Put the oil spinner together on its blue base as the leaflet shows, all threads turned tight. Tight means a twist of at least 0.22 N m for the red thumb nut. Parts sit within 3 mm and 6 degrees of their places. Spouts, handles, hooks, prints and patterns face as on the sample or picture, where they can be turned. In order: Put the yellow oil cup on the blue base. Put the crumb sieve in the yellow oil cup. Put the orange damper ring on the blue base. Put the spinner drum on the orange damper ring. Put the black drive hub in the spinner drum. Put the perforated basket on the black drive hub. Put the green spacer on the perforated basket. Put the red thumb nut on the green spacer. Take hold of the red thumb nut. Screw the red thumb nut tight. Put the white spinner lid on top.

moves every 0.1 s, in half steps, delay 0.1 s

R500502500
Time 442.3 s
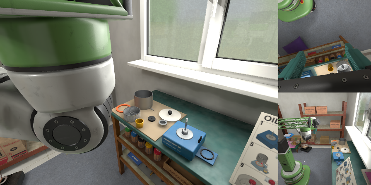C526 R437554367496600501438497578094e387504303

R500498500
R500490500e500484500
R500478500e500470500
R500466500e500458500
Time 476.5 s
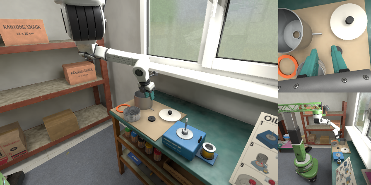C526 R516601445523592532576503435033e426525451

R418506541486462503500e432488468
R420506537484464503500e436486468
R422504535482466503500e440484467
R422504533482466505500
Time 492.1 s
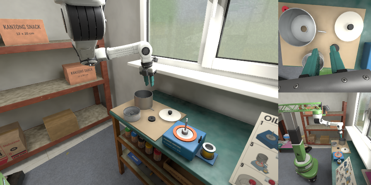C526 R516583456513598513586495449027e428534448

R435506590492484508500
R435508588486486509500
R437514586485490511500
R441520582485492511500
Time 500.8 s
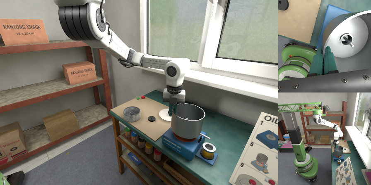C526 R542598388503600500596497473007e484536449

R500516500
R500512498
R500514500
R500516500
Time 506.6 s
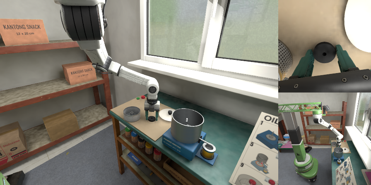C526 R521637433500600500599500487052e447544447

hold
R500502500500500500494
hold
R500500500500500500494
R500490500
R500476500
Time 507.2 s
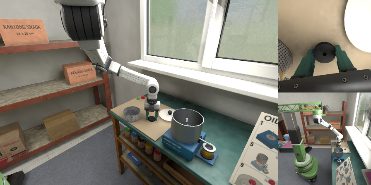C526 R521637433500600500599500487049e447543447

R500462500
R500452500
R500452500
R498458500
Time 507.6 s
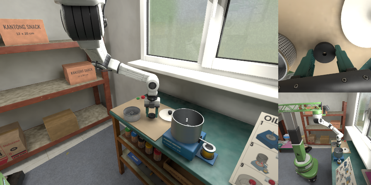C526 R521629433500600500599500487049e446540449

R500474498
R500492500
hold
hold
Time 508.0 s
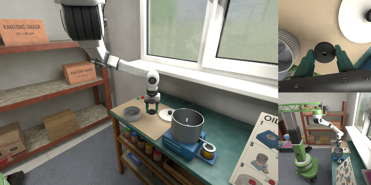C526 R521623433500600500599500487049e445537451

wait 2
R502484498
R504462494502502500500
R513440483504506498500
R526426470506512494500
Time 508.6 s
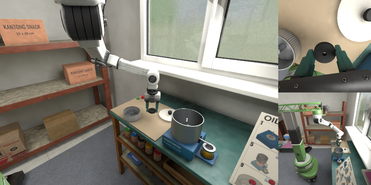C526 R521619433500600501599500486049e445535452

R539422456506520492500
R549424445506526492500
R554426437506530494500
R554430433504532498500
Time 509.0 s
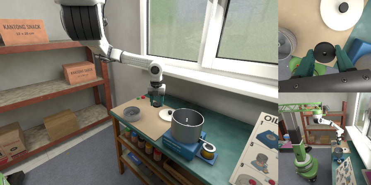C526 R529603424506600504596495473049e451529456

R556436427500532500500
R558442422498534500500
R559452418498536502500
R559462414498536504500
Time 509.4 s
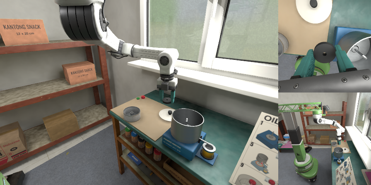C526 R541588409508600504587495450049e471524457

R561472410498534508500e622480471
R557484412499530510500e620482461
R548514425498520508500
R535542446498510504500
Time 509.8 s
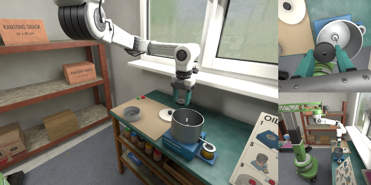C526 R554582390503600501572499430049e497520451

R520550471
R507540490
R500524498
hold
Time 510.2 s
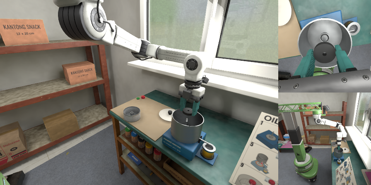C526 R559590383501600500569500427049e505525445

hold
hold
R500514500
R500528500
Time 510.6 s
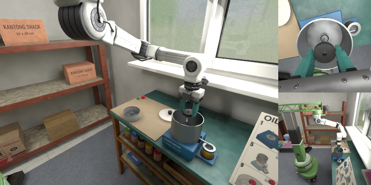C526 R559591383501600500569500427049e504526445

R500532500
R500526500500500500500
R500518500
R500514500
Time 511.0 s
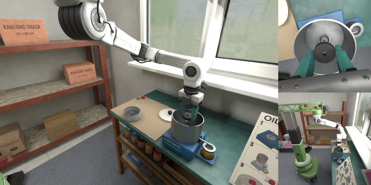C526 R559597383501600500569500427049e504529444

R500514500
R498516498
R500522498
R500524500
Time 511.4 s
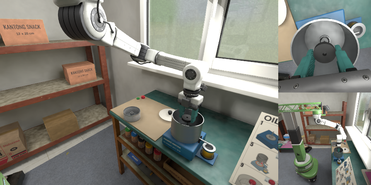C526 R558600383501600500569500427049e503530444

R500516500
hold
R500502500
hold
R500506500
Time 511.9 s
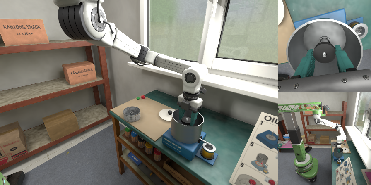C526 R559603383501600500569500427049e503532443

R500520500
R500534500
R500548500
R500552500
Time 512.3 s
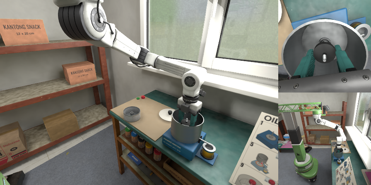C526 R559608383501600500569500427049e503534442

R500546498
R500532500
R500518500
hold
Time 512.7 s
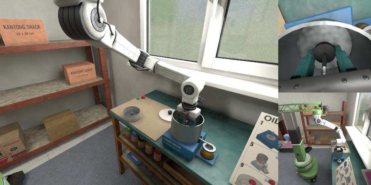C526 R559616383501600500569500427049e502538440

hold
R500504500500500500511
hold
hold
hold
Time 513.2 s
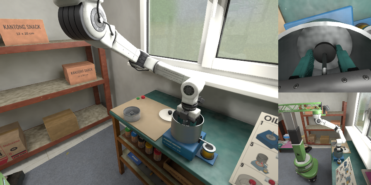C526 R559616383501600500569500427058e502538440

hold
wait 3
R500482500
R500462500e507474512
R500438500e509462517
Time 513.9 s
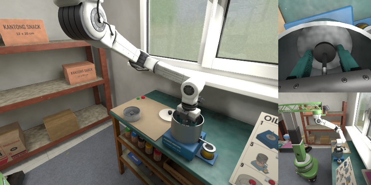C526 R559615383501600500569500427060e502538440

R500418498
R498402498
R494400506
R482416531500494498500
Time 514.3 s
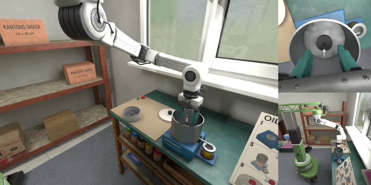C526 R558598383501600500569500427060e504529444

R465442558502488494500
R451474579503480488500
R445502589503476486494e387486547
R441518592503472488500
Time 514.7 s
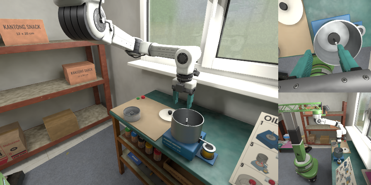C526 R552584394506600502574497433060e492523453

R439522592506470492500
R437528588504470496500
R433532584502470500500
R426536576500470502494
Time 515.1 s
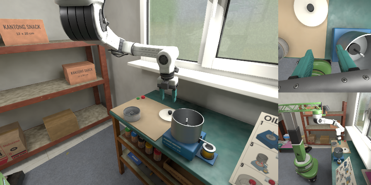C526 R539588413512599507587493450054e466522458

R424536571500470502500
R416534565500468502494
R409530559500468502500
R403526550494466506495
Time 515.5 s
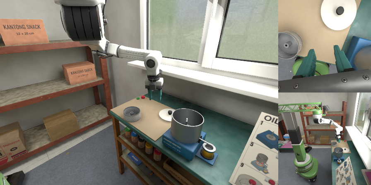C526 R522596428509599509596494471042e443523457

R400522540490466509500
R398520534488468509500
R399522528488470507500
R419538521490480505500
